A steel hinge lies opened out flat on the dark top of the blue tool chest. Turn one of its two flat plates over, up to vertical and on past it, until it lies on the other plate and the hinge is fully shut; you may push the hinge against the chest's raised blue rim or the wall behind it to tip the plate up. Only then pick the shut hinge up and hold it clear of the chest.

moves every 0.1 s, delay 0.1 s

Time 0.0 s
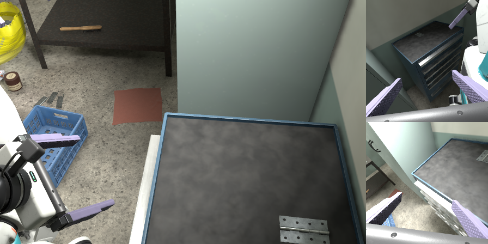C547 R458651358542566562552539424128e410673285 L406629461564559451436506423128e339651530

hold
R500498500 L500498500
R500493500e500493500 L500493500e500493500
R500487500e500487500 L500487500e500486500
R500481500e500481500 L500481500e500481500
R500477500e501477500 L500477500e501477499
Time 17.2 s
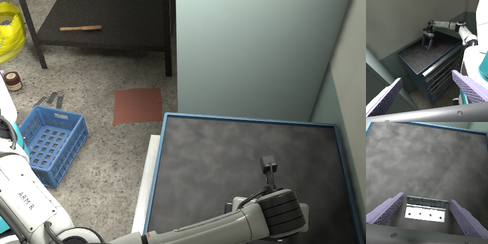C547 R541691357505589545599500489118e465638307 L406592461564559451436506423128e339614530

R500501500481500503500
R500501500481500502500
R500500500481500502500
R500500500484500502500
R500500500489500501500
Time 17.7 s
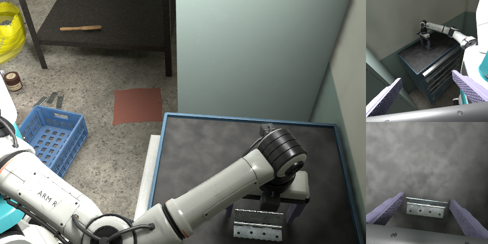C547 R541691357501600508599500488118e476646323 L406592461564559451436506423128e339614530

R500500500494500500500
hold
hold
hold
R500501499500499500467
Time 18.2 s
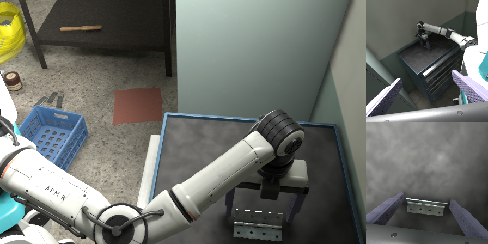C547 R541691357500600500599500488118e477647325 L406592461564559451436506423128e339614530

hold
R500500500
hold
hold
hold
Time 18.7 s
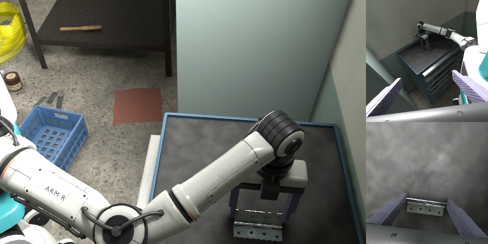C547 R541691357500600500599500489101e477647325 L406592461564559451436506423128e339614530

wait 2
R500500500503500500500
R500500499507500500500
R500500498512500499500
R499500497516500499500
R499500497519500498500
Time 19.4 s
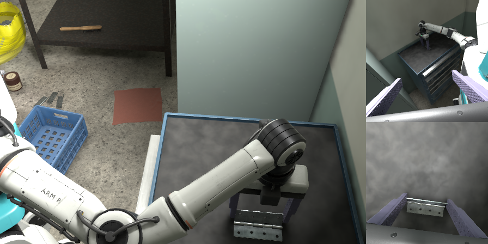C547 R541690357502599513599500489101e473645318 L405592461564559451436506423128e339614530

R499500497519500498500
R500501497519500498500
R500501497519500498500
R500501496518500498500
R499501496518500498500
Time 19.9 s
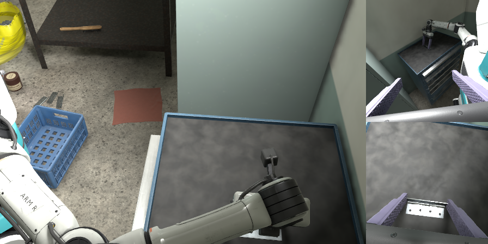C547 R541689356505589545599500489101e465637307 L405592461564559451436506423128e339614530

R500502496518501498500
R500502496518501498500
R500502496518500498500
R500503496517500498500
R499503496516500498510
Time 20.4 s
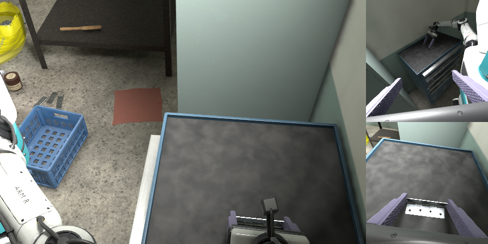C547 R541689354508567574599500488101e461631304 L405592461564559451436506423128e339614530

R499503497513500498509
R500503498508500499513
hold
hold
hold
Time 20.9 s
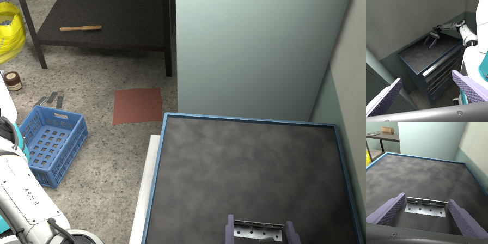C547 R541690352510550586599501488114e462635305 L406592461564559451436506423128e339614530

R499496499496499500500
R499491497491499501500
R499488496485500502500
R499488497482500502500
R500490498481500502460
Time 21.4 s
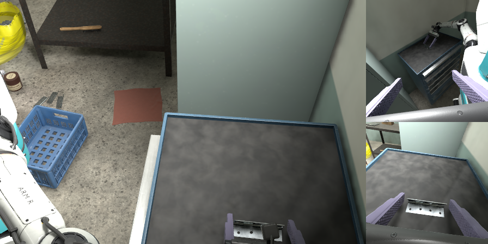C547 R540686351508564577599501489114e460630303 L406592461564559451436506423128e339614530

R500495500481500502500
R500499501481499503500
R500501502481499503500
R501505502481500502500
R501508501481500501500e514523513
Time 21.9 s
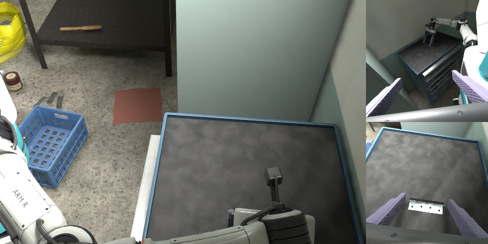C547 R540684352505585553599501490097e463634305 L406592461564559451436506423128e339614530

R500509498483500501500e513516513
R500509494488500501500
R499510491492500501500
R499513491493500501500
R499515493493500501500
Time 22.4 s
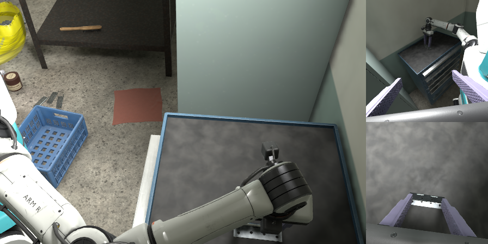C547 R540687350503596529599500489074e468641311 L405592461564559451436506423128e339614530

R500516495493500501500
R500514497493500501500
R500511499494500501500
R500508499
hold
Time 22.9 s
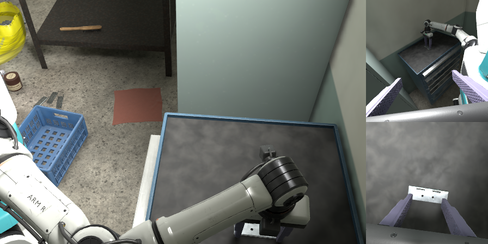C547 R540694347502599516599500488074e469644313 L406592461564559451436506423128e339614530

hold
R500499503503500500540
R501495507507500500500
R502493514510500499500
R503495518511500498540
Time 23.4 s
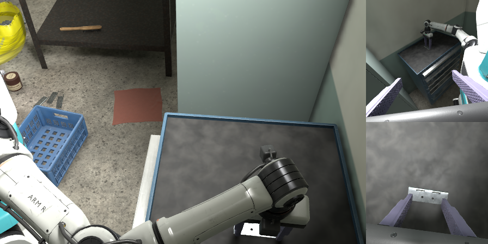C547 R540693349502598521599501488074e469643312 L406592461564559451436506423128e339614530

R502497512507500499531
R501499504
hold
hold
R500502502502500500500
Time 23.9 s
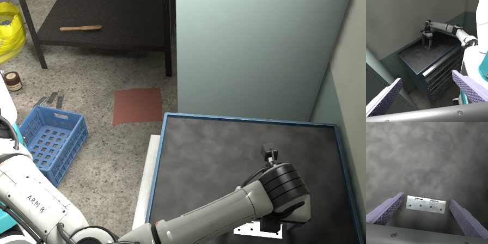C547 R541692354503595531599500489118e469643312 L406592461564559451436506423128e339614530

R500504504504500500500
R500504503
R501502502
R500501501
hold
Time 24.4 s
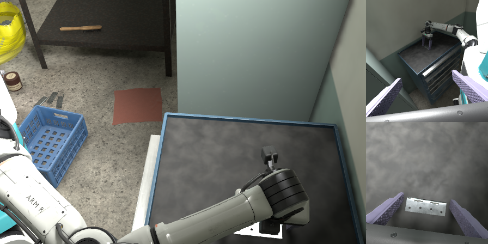C547 R541693355503594534599501488118e468643311 L406592461564559451436506423128e339614530

hold
R500500500500500499467
hold
hold
hold
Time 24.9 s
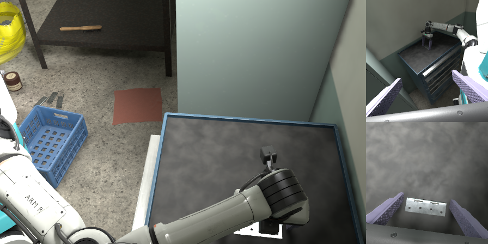C547 R541693355504594534599500488118e468642310 L406592461564559451436506423128e339614530

hold
hold
hold
hold
R500492500
R500483500
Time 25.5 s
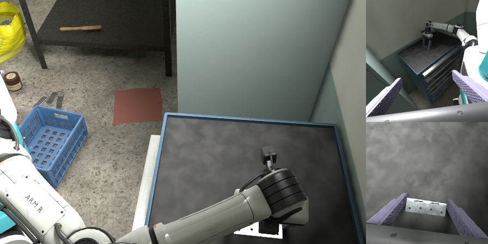C547 R541693355504594534599500488101e468642310 L406592461564559451436506423128e339614530

R501473500499501495500
R501465498497502490500
R497457496495502486500
R494456495495502485500
R492465496497502487500
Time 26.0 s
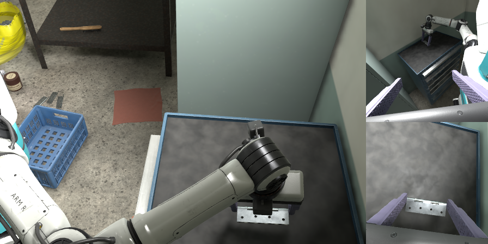C547 R541675354520594528598483486101e463633305 L406592461564559451436506423128e339614530

R492476497498502491500
R496488498499501495500
R499496499
hold
hold
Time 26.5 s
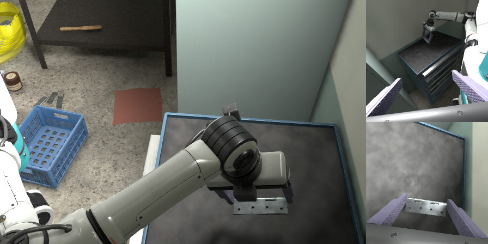C547 R538667353532591525595471485101e453620299 L406592461564559451436506423128e339614530

hold
hold
hold
hold
hold
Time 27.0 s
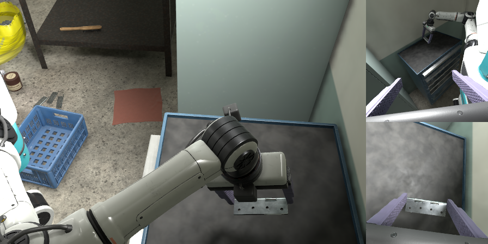C547 R538667353532591525595471485101e453620299 L406592461564559451436506423128e339614530

hold
hold
hold
hold
hold
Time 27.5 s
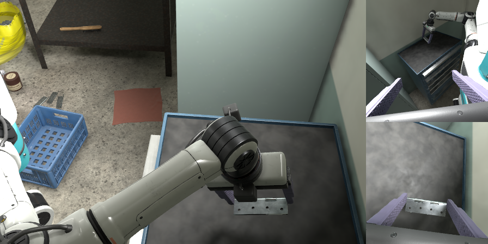C547 R538667353532591525595471485101e453620299 L406592461564559451436506423128e339614530

done
